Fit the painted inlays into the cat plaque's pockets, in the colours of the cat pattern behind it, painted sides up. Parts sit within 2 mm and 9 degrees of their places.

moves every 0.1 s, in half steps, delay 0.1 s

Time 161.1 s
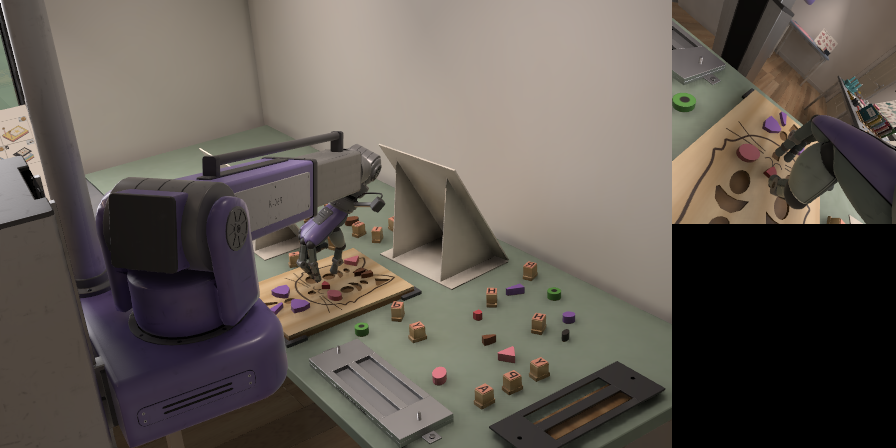C525 R479705640499600502412500453026t514527622i524568623m506568623r492531573l482532567e493648632

Rr499501503l501501502
hold
hold
Rt500496501i500506501m500497498l500500501
Rt500485502i498517500m499488493
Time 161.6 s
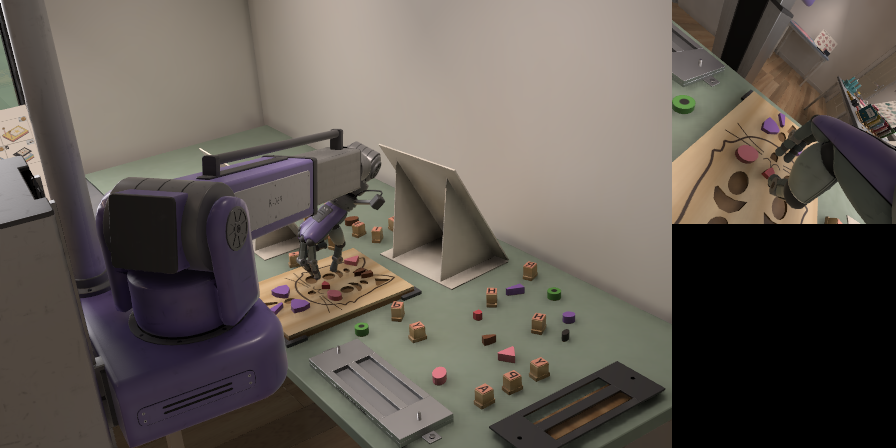C525 R479705640499600502412500453027t515526622i524569623m506567623r491532577l482532569e493648632

Rt500473502i495527498m499479481r500500501
Rt500469499i495528495m500474469l501500501
Rt500477498i494519495m502485477
Rm501492487l501500501
Rt500496499m500496493
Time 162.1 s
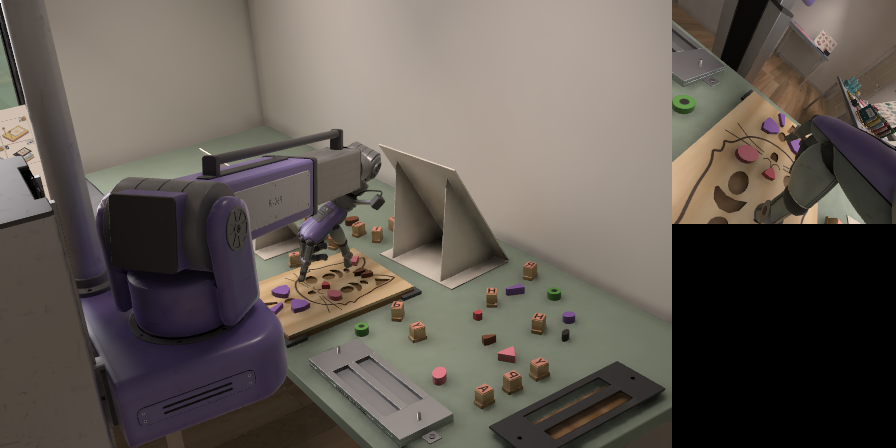C525 R479705640499600502412500453065t515491622i516603619m506539592r491532578l482532570e493648632

Rm500497495
R501496498t500501500i500498501
R506484490t500505500i500495502
R513472478500504500500t500509500i500493502
R527470452500514500500t500510500i500491502
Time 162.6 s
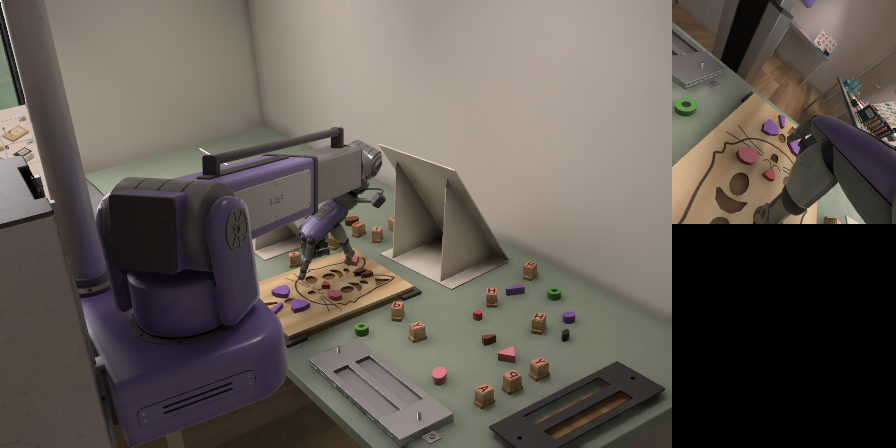C525 R480702638499600502411500454058t515495622i516599620m506537587r491532578l482532570e495645630

R543476425500522500500t500511500i500490502
R555484408498526500500t500511500
R559492400498528500500t500511500i500495501
R564496395498530500500t500509500i500494501
R562498394498530499500t500506500i499492501
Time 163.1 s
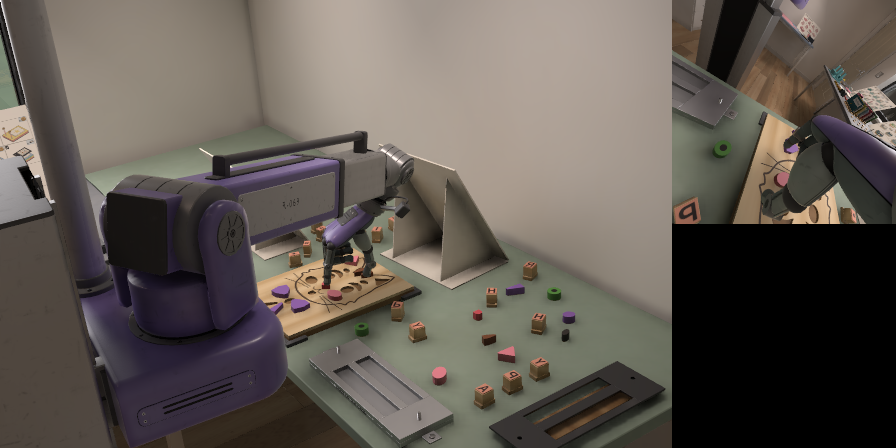C525 R494698615499600502403500476035t515511622i516587622m506536587r491532578l482532570e508642604

R562500394498530499500t500505500i499490501
R562500396498528499500t500504500
R564498395498528500500t500504500i500494500
R564498393498530500500t500505500i500495500
R562500396498530499500t500502500i500498500
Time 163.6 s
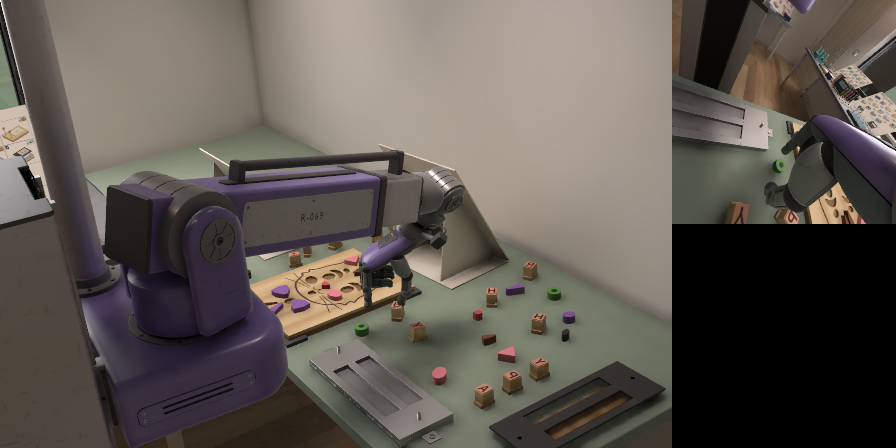C525 R511698588499600501400499504022t515519622i515575623m506536587r491532578l482532570e522641573

R563502398498528499500t500506499i500496500m500499499r500499499l501500499
R561506398498526499500t500496500i500498500m500500499r500499500l501500500
R557512405498526499500t500499500
R546522422498522499500t499500500i500499500
R535532444498516499500t500503500i500501500m500500501
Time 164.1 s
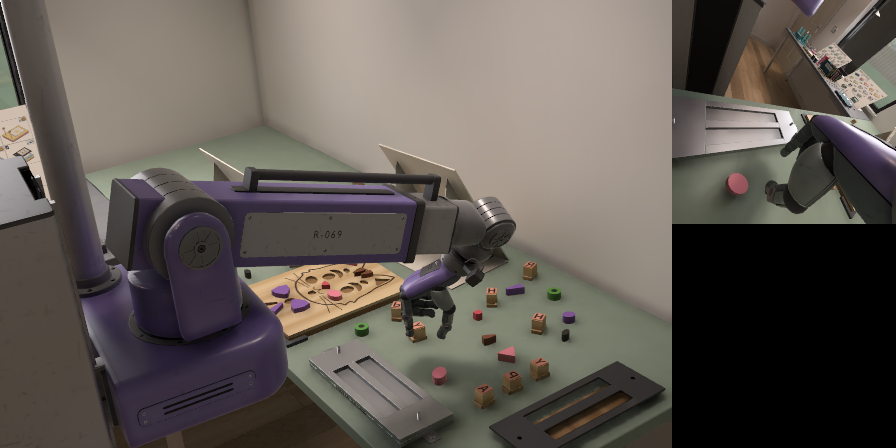C525 R525701563499600501404499528020t515519622i515572623m506536586r491531579l482532570e533643547

R519534468t500503500r500500499
R509530485i500501500
R503516495
hold
R500498500500502500500
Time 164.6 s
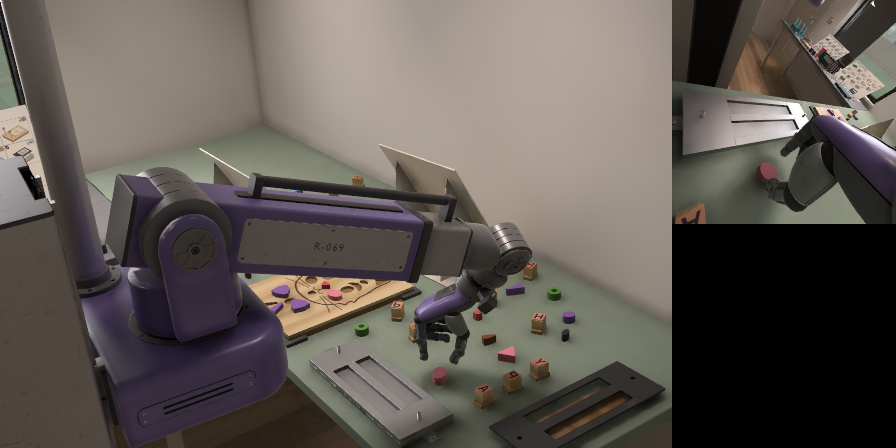C525 R528707559500600500405500531018t515522622i515573623m506536587r491531578l482532570e535648543

hold
hold
R500518498
R498534499500502500500
R498540500
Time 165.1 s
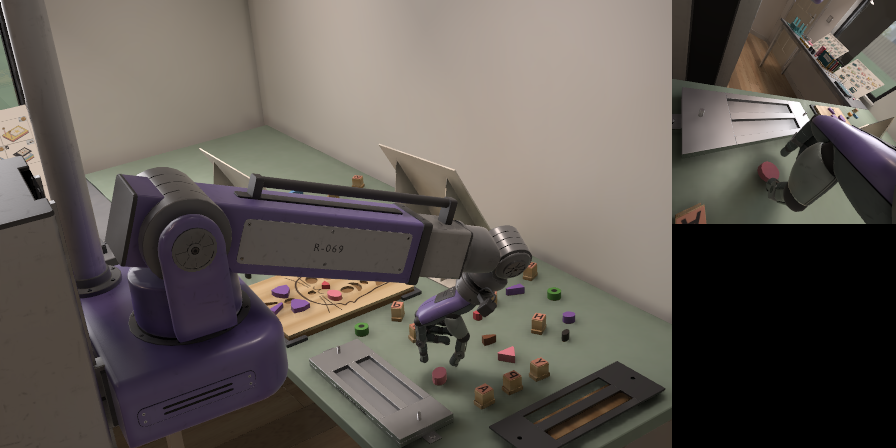C525 R528711559500600500405500532017t515522622i515573623m506536587r491531578l482532570e535651543

R500532500
R500518498
R500506498
R500500498
hold
Rt500502500i500494500
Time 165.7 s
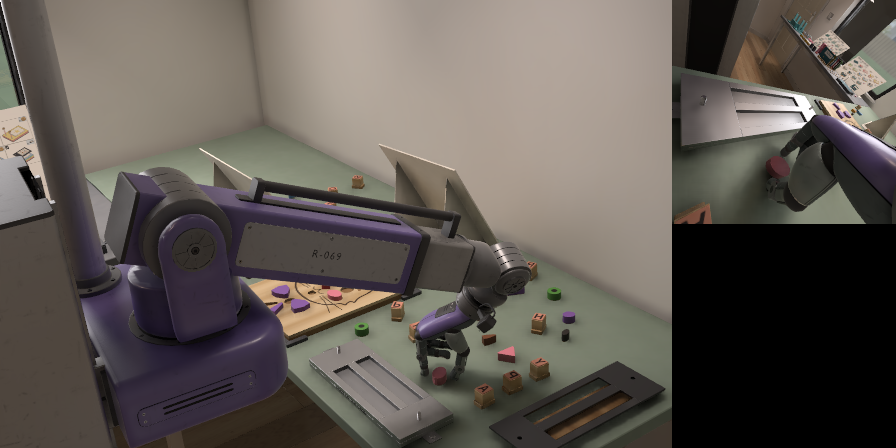C525 R528716559500600500405500532017t515522622i515573623m506536587r491531578l482532570e535655543

Rt500505500i500491499
Rt500505500i500492499
Rt500505500
Rt500505500
Rt500505500
Rt500503499i500501500m500500499
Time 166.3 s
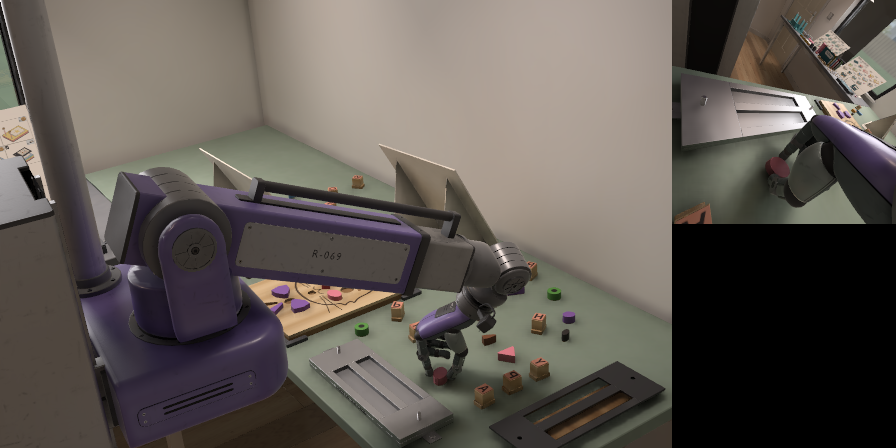C525 R528716559500600500405500532007t515529623i515565622m506536587r491531578l482532570e535655543

Rt501506497i501495499m500499497r500499497l501500498
Rt501510496i502489498m500498496r500499496l501499496
Rt501509497m500498496r500499496l502499496
Rm500498496r500499496l502499496
Ri501490498m500498496r500499496l502500496
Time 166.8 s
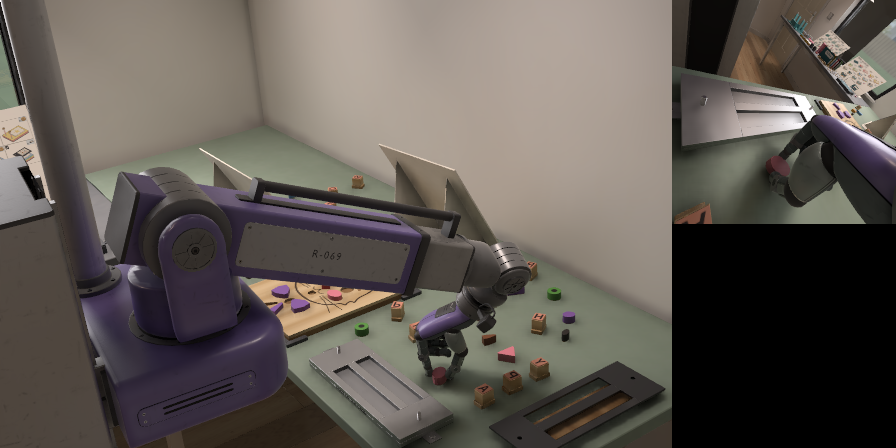C525 R528716559500600500405500532004t515530621i516564622m506534582r492530574l483531565e535655543

Rt501510498m500499496r500499496l501499496
Ri501490498m500499496r500499496l501499496
Rt501510497m500499496r500499496l500500497
R500496500m501499496r500499496
R500478500m501499496r500499496l500501498
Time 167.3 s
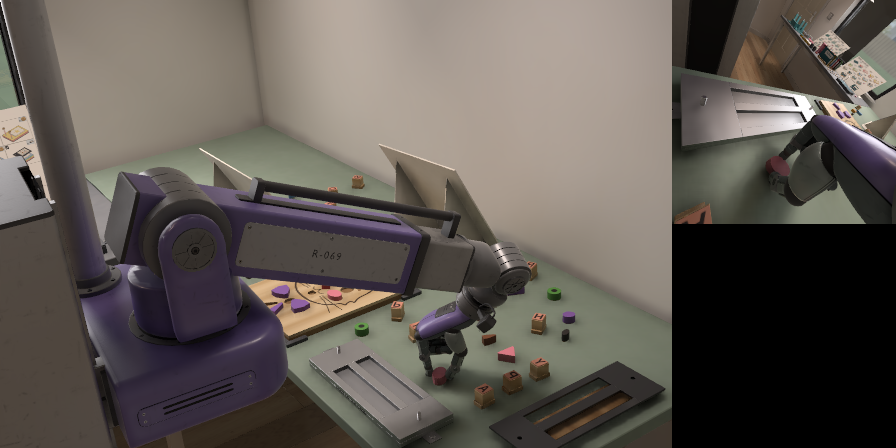C525 R528715559500600500405500532003t515531622i516564623m507532576r492528569l484530559e535655543

R497458503m500499496r500500496
R485436520500496500500
R472426544500490500500m500500497r500500497l500500499
R453438574500484500500
R440462596500480502500
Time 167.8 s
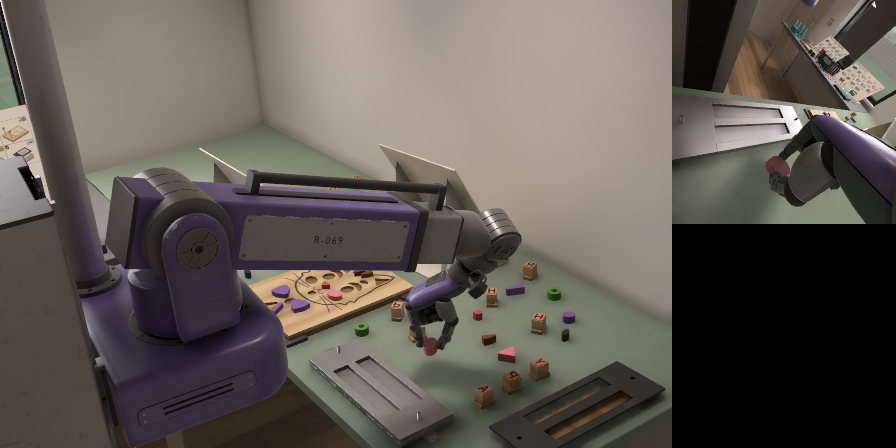C525 R522701568500600500403500526003t515531622i516564623m507532571r492528565l483531557e530643552

R432482606500478502500
R431494610502478501500
R429498613502478501500
R429500611503478503500
R429500611503478503500
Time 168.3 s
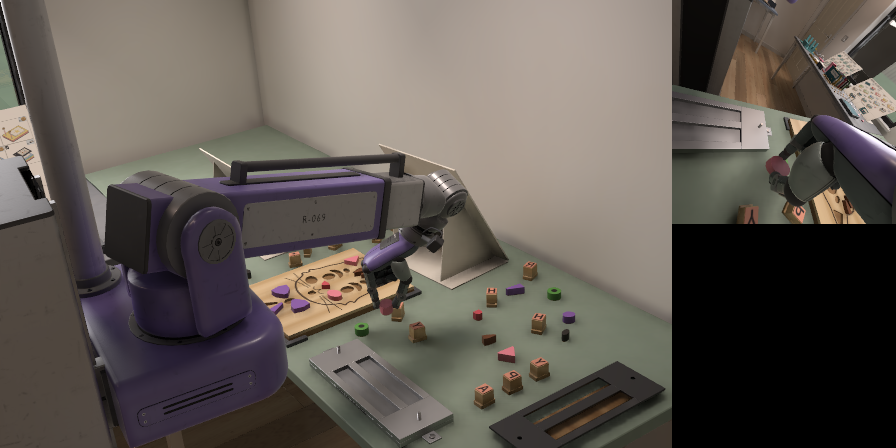C525 R504698597499600499400499506003t515531622i516564623m507532571r492528565l483531557e517641581

R429500613502478501500
R429498613500478502500
R429498613501476504500
R431500610503476503500
R431502610502478501500
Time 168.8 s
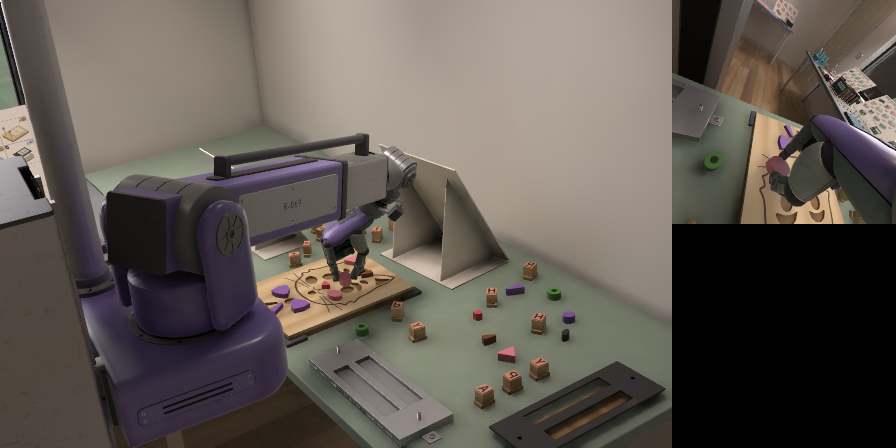C525 R486698626498600499401498485003t515531622i516564623m507532571r492528565l483531557e503643613

R430508608502480501500
R435516601502480501500
R448532581502484501500
R466548554502488501500
R482548525
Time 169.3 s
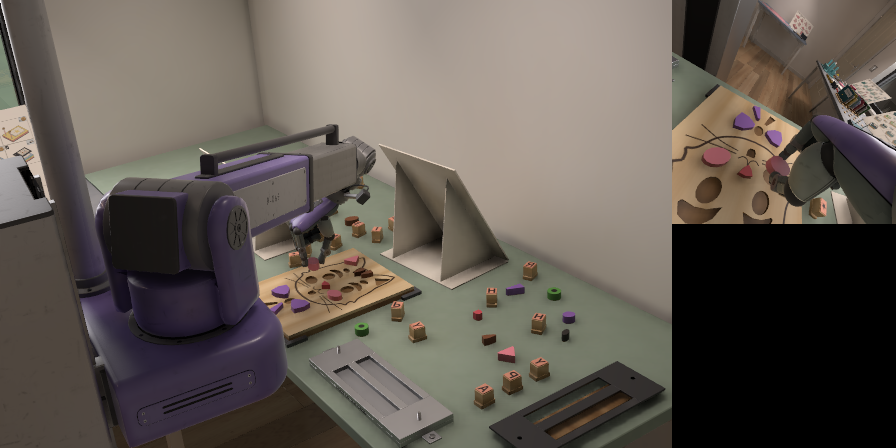C525 R472705649498600499405498469003t515531622i516564623m507532571r492528565l483531557e490649639

R494536508
R500518500
hold
hold
hold
R500500498499498502500
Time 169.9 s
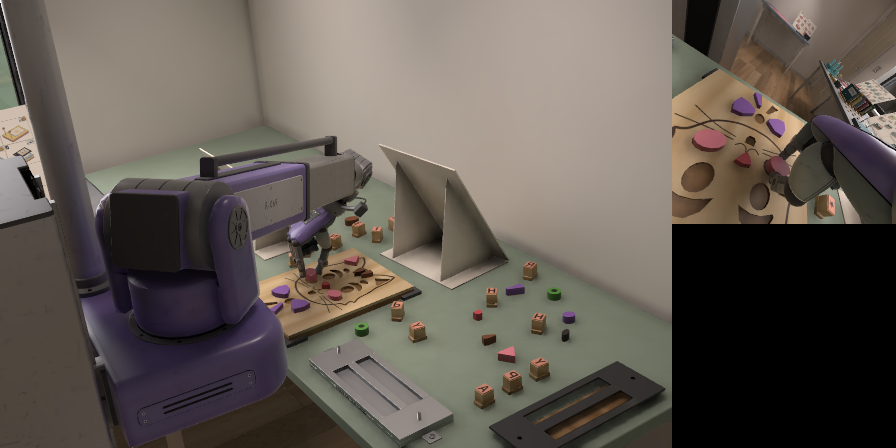C525 R471710651497600499405497469003t515531622i516564623m507532571r492528565l483531557e490654640

R499502496499496502500
R500506498
R500506498t500509497i501489497m500501499r500501498
hold
hold
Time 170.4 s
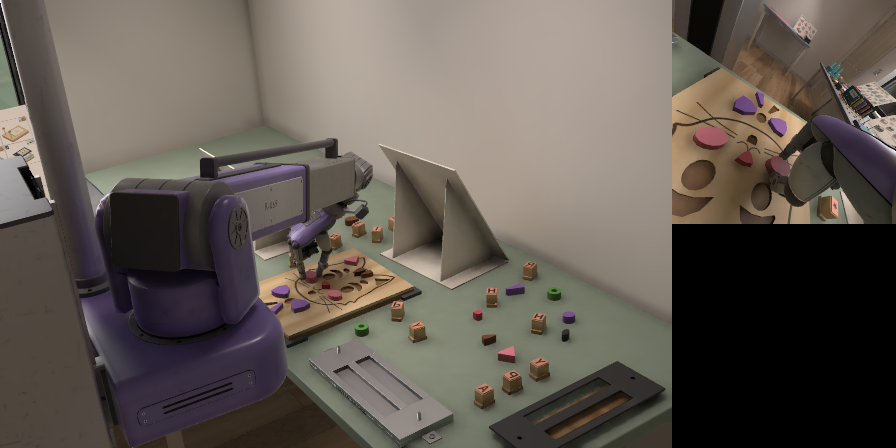C525 R471712651496600499406496467003t515530622i516564622m507533570r492528565l483531556e490655641

R501498498
hold
Rt501508498i501493499
Rt500503500i500497500
Rt500499500i500500499r500500501
Ri500500499r500500501
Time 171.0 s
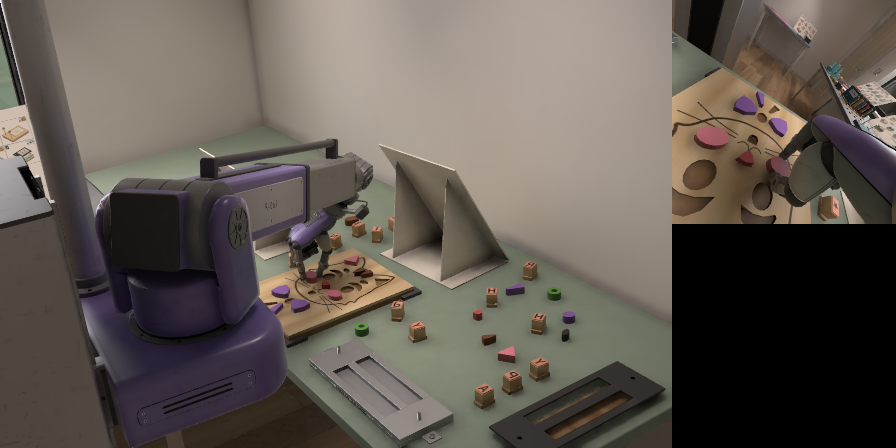C525 R471712650496600499406496467004t515530622i515565623m507533570r492529564l483531556e490655641

Rt500499500i500501500r500500499
Rt500499499r500500499
R500496498t500497500i500503501
R500480498t500496500i500503500
R505460495t501494500i500505500m500502505r500500503l500499504
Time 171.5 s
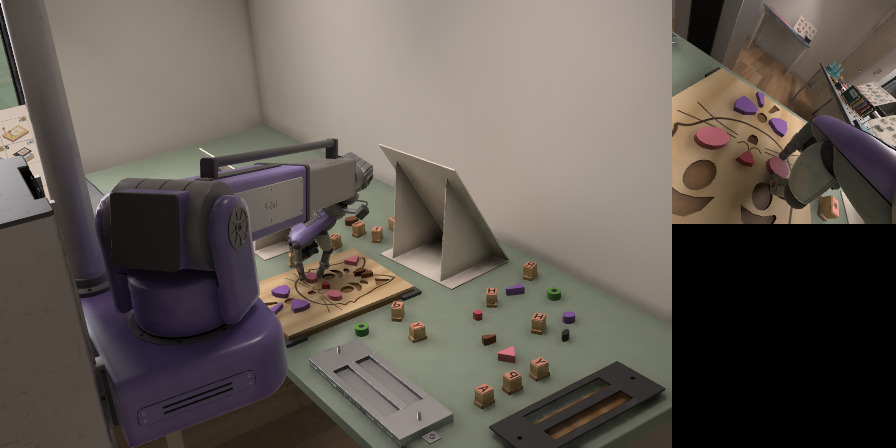C525 R471711650496600499406496467009t514526622i515567623m507533570r492529565l483531557e490654641

R523446478500506500500i500504500m499501510r500499506l500500508
R543442458500514500500m499500510r499502509l500500506
R567454438500520500500t500499500i500502500m499502509l499502509
R584472423500526500500r499501504
R592488417501526498500m500502504r500501503
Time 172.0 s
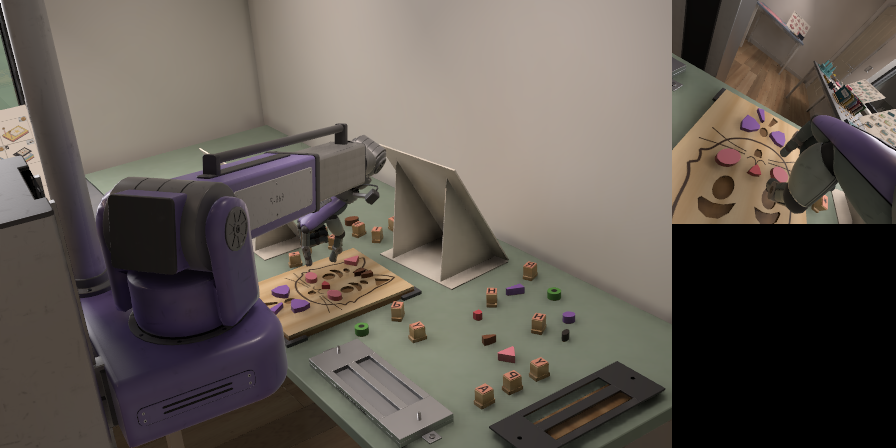C525 R482699641496600499403496478017t515521622i516572623m506535582r492530574l482531566e502644626

R594496414501526498500m500501503r500501503
R594498416499522496500l500501502
R597498418499518496500m500501502
R598498422
R600498423501500496500
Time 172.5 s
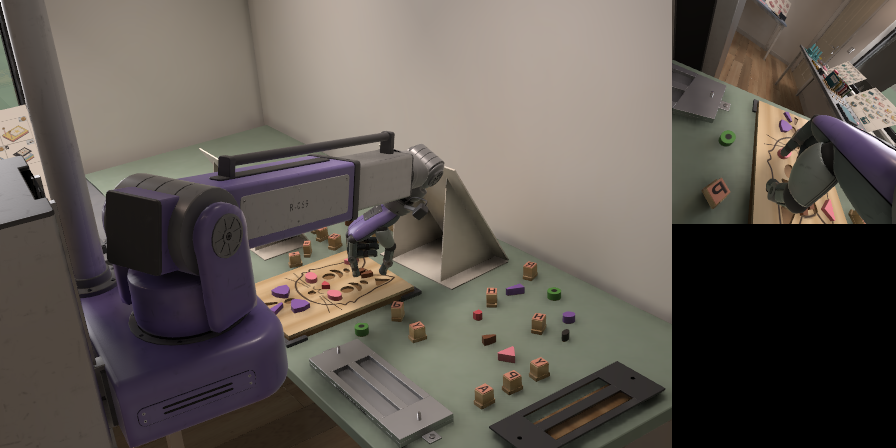C525 R507698619498600501400498498019t515521622i516573623m506536586r492531578l481532570e523642601

R601498425499492496500l501500501
R601498425499488496500
R600500423497484497500
R600502421498484499500
R596506424498484499500
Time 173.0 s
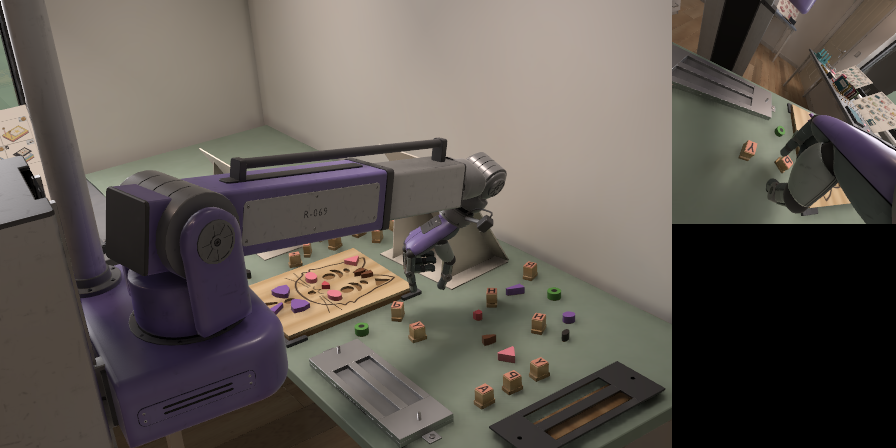C525 R533698600499600501400500490019t515521622i516573623m506537587r492531579l482532570e545642587

R592512429498484499500
R574524442498486499500
R557532457498490499500
R531534476
R514530488
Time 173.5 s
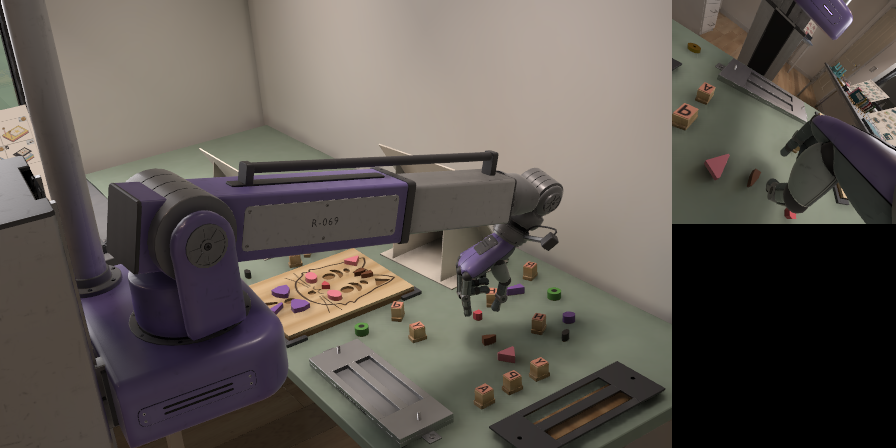C525 R552704585499600500402499480019t515521622i516573623m506537587r492531579l482532570e560648579

R503518497500498498500
hold
hold
hold
R498514499
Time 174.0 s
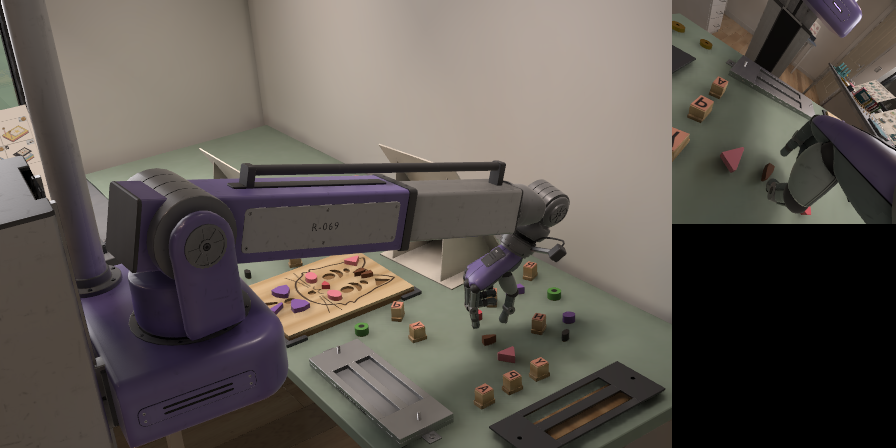C525 R553707584500600500402500479019t515521622i516573623m506537587r492531579l482532570e560650580

R498532499
R500538498
R500532498
R500518498
hold
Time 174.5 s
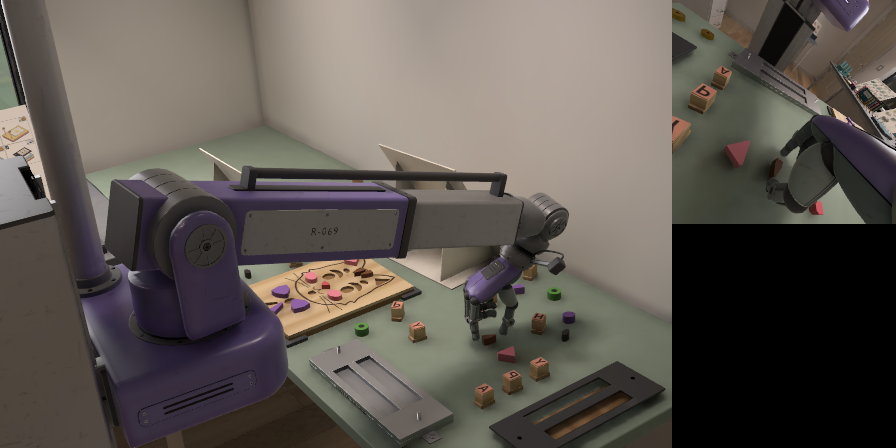C525 R553715584500600500402500479019t515521622i516573623m506537587r492531579l482532570e560657580

hold
hold
Rt500503500i500499500
Rt500507500i500495500
Rt500504500i500492500
Rt500504500
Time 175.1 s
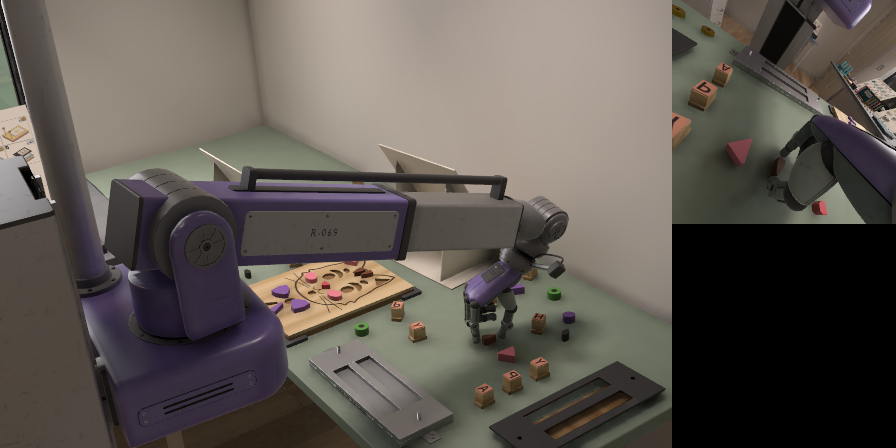C525 R553715584500600500402500479011t515526622i516568623m506537587r492531579l482532570e560657580

Rt500503500i500497500
Rt500503500i500498500
Rt500499500i500499500
Rt500504499i500494499m500499499r500500498l500500499
Rt500509497i501490498m500498496r500499496l501499497
Rt501512496i502488497l502499496
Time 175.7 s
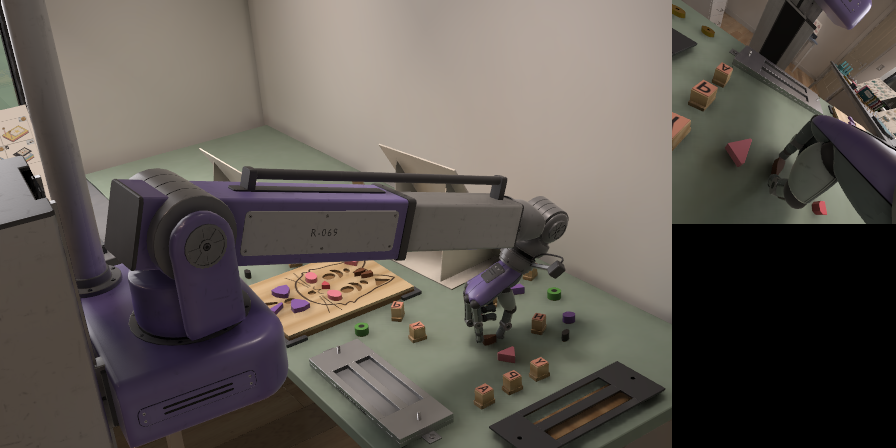C525 R553715584500600500402500479008t515527622i515564623m506536586r492531578l482532570e560657580

Rm500498496r500499496l502499496
Rm500498496r500499496l502499496
Rt501511497m500498496r500499496l501499496
Rm500499496r500499496l501499496
Rm500499496r500499496l501500496
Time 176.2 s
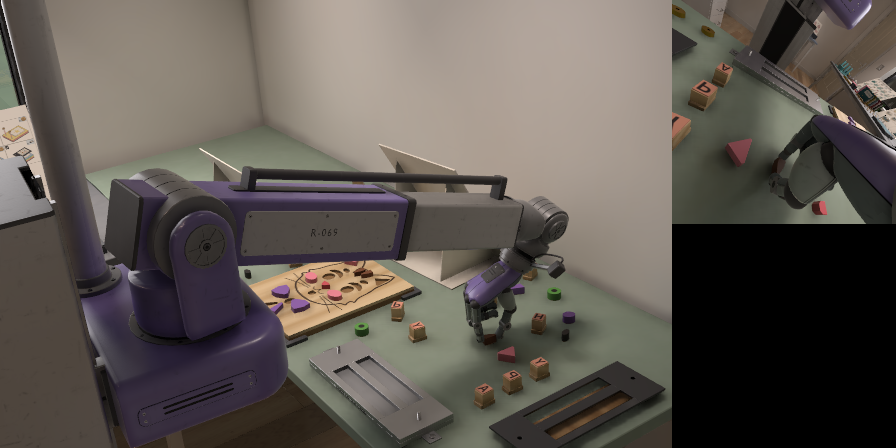C525 R553715584500600500402500479005t515528621i516564622m506533580r492530572l484530563e560657580

R500488498m500499496r500499496
R498468499m500499496r500499496l500500498
R492444508500510500500m501499496r500499496l500500498
R481424521500526500500
R465426542500546500500m500500497r500500497l500501499
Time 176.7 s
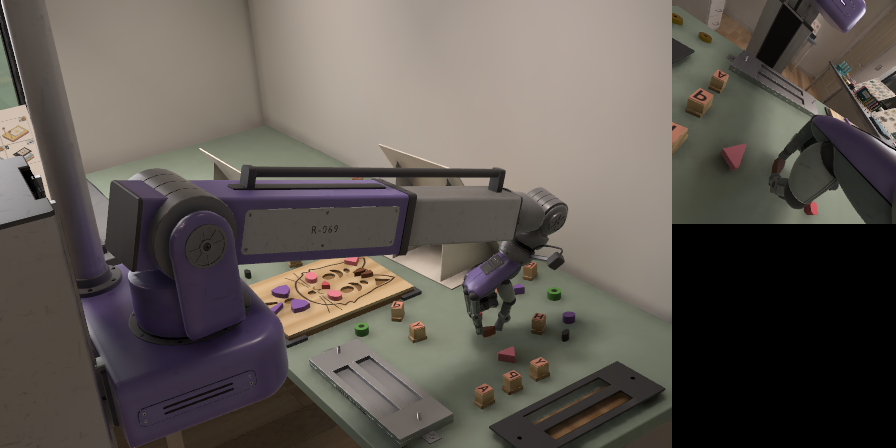C525 R552707586500600500401500484004t515528621i516564622m507532574r492528567l484530558e558648580

R449450560502566501500
R439476571502578501500
R439490575502582501500t502511497m500501498r500501497
R437496576502584501500
R437498576504586501500
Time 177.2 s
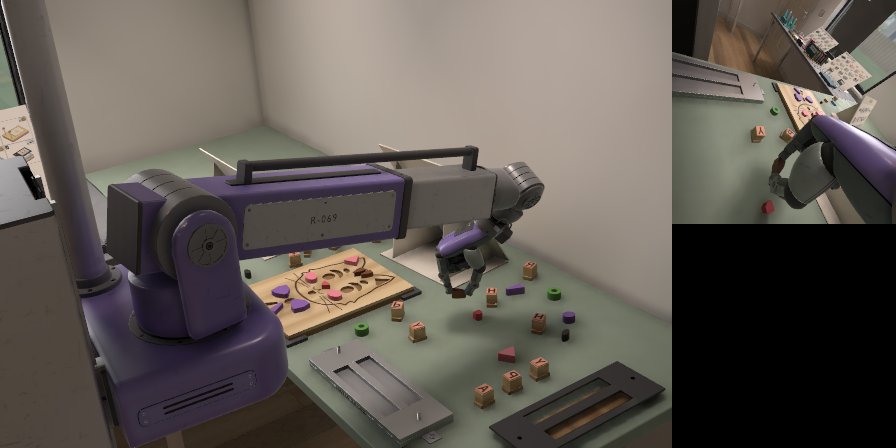C525 R539699603500600499410500544005t515528621i516564622m507533570r492529565l483531557e544642579

R435498578504586499500
R435498578504586499500
R435498576506586499500
R437498576506584499500
R437498576504584499500
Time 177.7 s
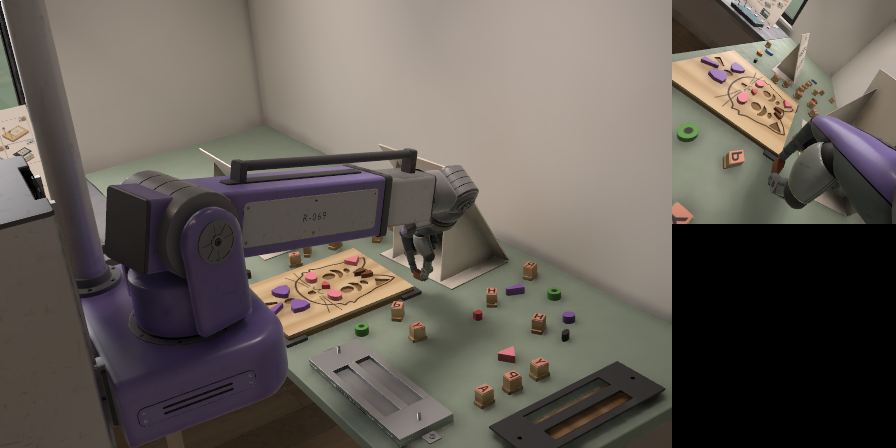C525 R522699623501600500466500594005t516528621i516563622m507533570r492529564l483531557e515641581

R437500576503584497500
R438500573503582497500
R439498571503578497500
R441498570503576497500
R441504570503574497500
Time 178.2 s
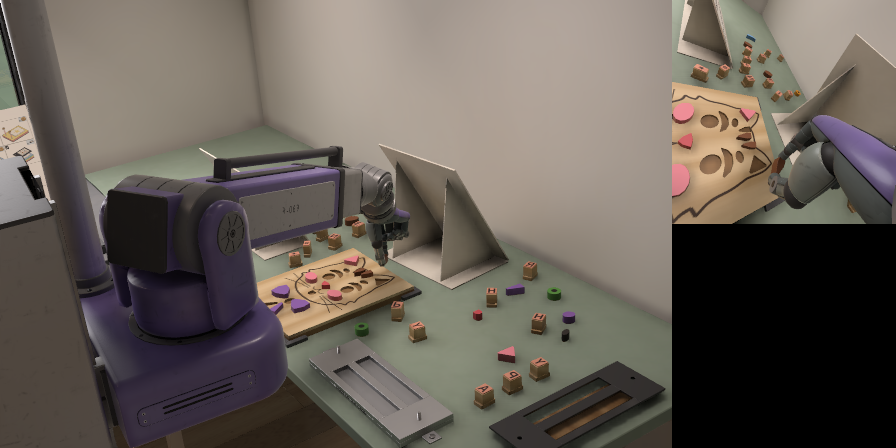C525 R506699642502600499538500593005t516528621i516563622m507533570r492529564l483531557e486641596

R445514569503570495500
R458532554503558495500
R470548538501540498500
R486546518500520500500
R495536505
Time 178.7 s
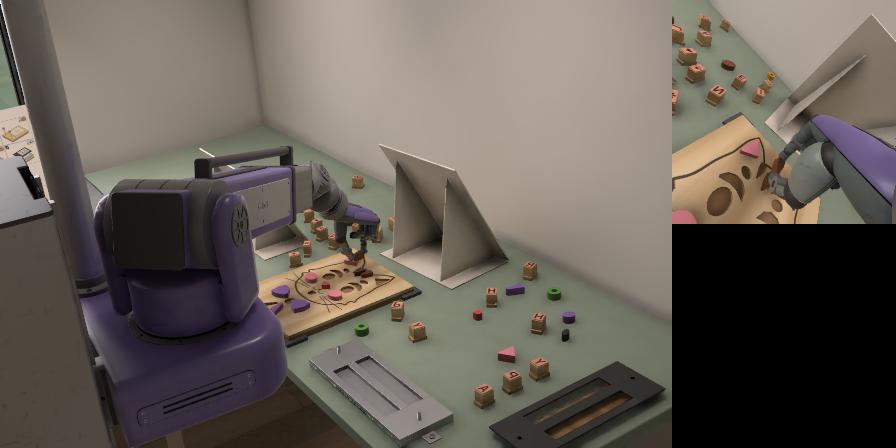C525 R496707657503600499578498563005t516528621i516563622m507533570r492529564l483531557e469650613

R500518498
hold
hold
hold
R500500498500498498500
R501502498498496499500
